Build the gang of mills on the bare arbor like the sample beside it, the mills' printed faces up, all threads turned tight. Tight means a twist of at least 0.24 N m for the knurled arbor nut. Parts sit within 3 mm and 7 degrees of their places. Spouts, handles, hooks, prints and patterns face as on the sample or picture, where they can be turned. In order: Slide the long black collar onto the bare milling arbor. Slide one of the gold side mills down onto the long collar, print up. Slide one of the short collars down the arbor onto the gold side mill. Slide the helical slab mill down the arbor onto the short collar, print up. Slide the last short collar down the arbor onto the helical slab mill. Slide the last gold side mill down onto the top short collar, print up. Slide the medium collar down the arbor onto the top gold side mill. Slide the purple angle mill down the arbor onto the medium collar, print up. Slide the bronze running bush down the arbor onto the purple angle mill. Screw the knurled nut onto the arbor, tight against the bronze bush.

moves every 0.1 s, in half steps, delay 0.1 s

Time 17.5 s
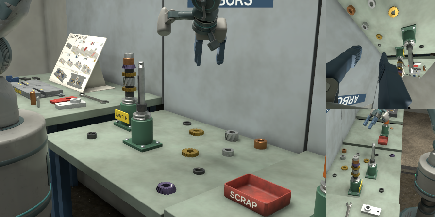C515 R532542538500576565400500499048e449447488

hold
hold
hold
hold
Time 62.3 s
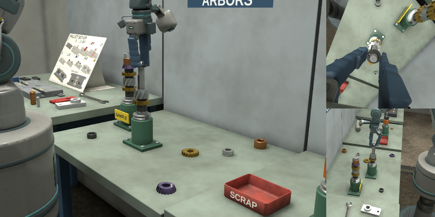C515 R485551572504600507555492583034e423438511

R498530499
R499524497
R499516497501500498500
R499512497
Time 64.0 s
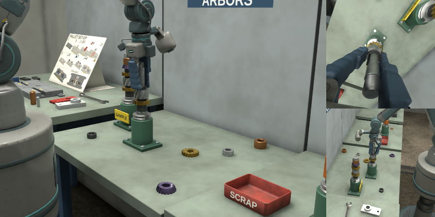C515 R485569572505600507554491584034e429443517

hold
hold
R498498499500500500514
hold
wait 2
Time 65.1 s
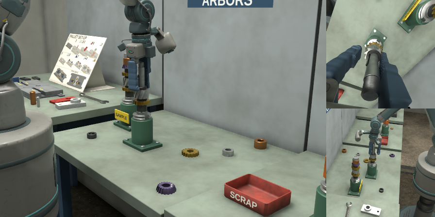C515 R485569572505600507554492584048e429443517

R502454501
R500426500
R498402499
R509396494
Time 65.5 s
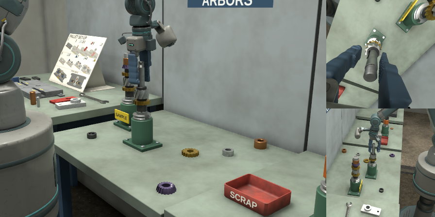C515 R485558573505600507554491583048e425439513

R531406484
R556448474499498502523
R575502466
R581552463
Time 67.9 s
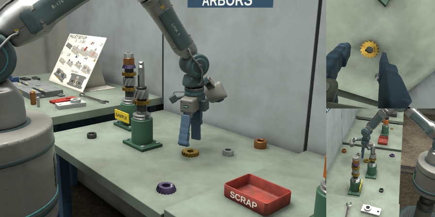C515 R528609552505600508553491584071e468474519

hold
R500496500
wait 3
R496510500
R496526500
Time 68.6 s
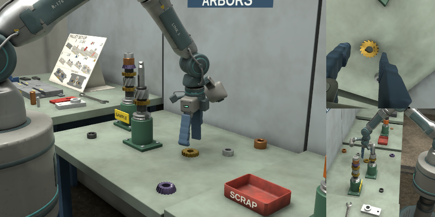C515 R528609552505600508553491584071e468474519

R496542500
R498546499
R498536499
R497524498
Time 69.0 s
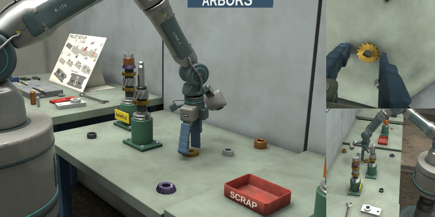C515 R528618552505600507553491585071e471480521

R498508499
hold
hold
R498500499
R498500499500500500460
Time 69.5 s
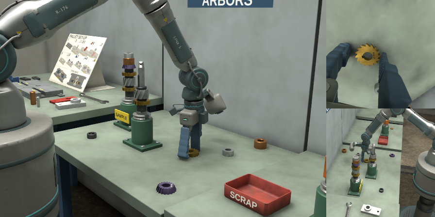C515 R528620552505600508553491585071e472481521

R498500499500500500460
R498500499499500502460
hold
R498500499500500500460
R498500499501500498490
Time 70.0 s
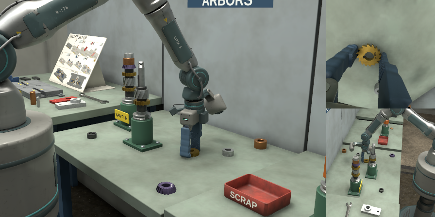C515 R528620552504600507553492585056e472481521

R498498499500500500490
R498486499500500500490
R497470501
R494444501500502500500
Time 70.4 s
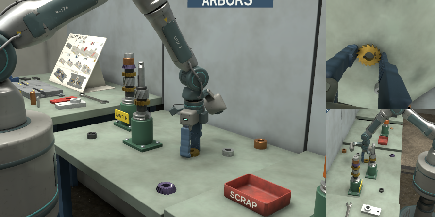C515 R528619552505600507553491584056e471479521

R488422504500504500500
R480402506500510500500
R471392508500516500500
R470388507501520503500
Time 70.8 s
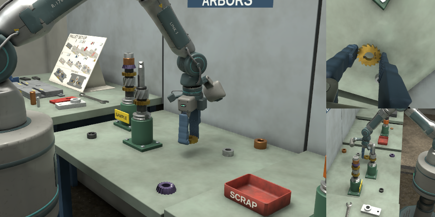C515 R525603553505600507557491582056e463467518

R472386504501522503500
R475386499501524503500
R475386499499526502500
R474388500499526502500
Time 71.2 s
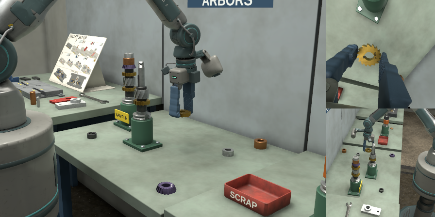C515 R520581554506600507569491572056e451454514

R472388504500526500500
R467390508500526500500
R459392513500526500500
R449400522499526502500
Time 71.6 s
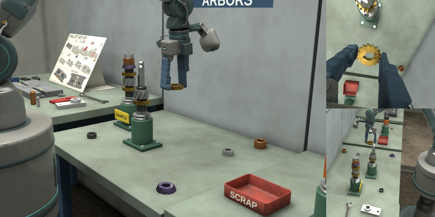C515 R513557556507600506583491556056e438444509

R438412532499526502500
R427428542498526499500
R420446549498526499500
R423466549500522500500
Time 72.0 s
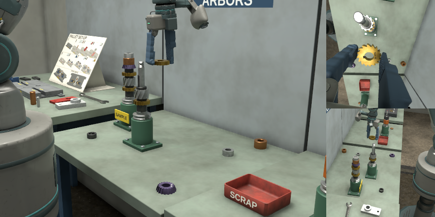C515 R502543562509600504590490542056e426438508

R434484542499518502500
R455500527499512502500
R475510513499508502500
R491508504502504501500
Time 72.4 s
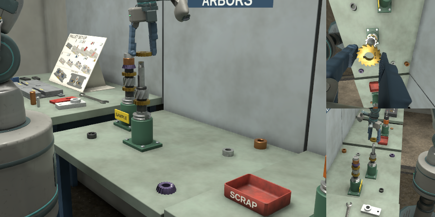C515 R490541570509600502595491530056e422437509

hold
hold
R498496496
hold
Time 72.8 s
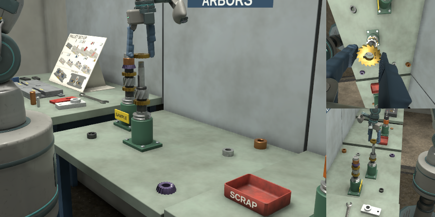C515 R490542570509600503595491530056e422437509

R498498496
R499500494502504501500
R499504494
R500506496
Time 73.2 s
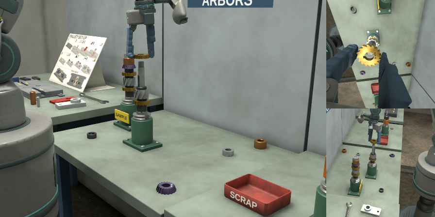C515 R489543570508600503596491528056e422437509

R499510497
R499514497
R497516498
R497518498
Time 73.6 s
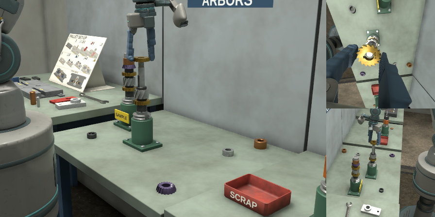C515 R490546570508600503596491528056e423438510

R497520498
R499522497
R499522497
R499526497
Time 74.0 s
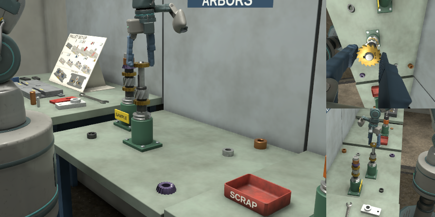C515 R490551570508600503596491528056e424439511

R498528496
R498526496
R498520496
R498514496
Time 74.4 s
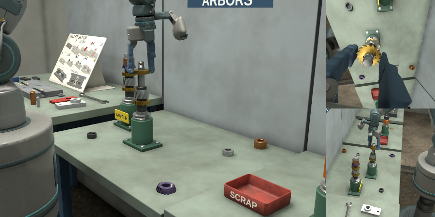C515 R490556570508600503596491528056e426440513

R498514496
R498518496
R498526496
R498534496
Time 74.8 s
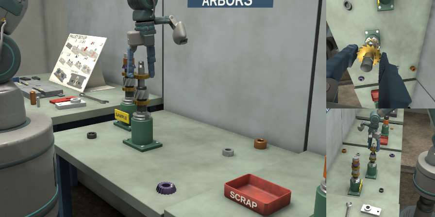C515 R490561570508600504596491528056e428441515

R498532496
R498522496
R498512496
R498506496
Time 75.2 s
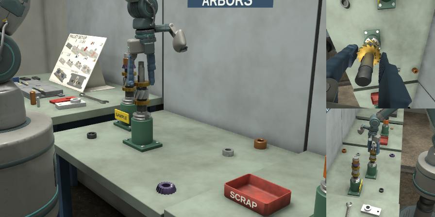C515 R490566570508600503596491528056e430443517

hold
hold
R498498496500500500514
hold
hold
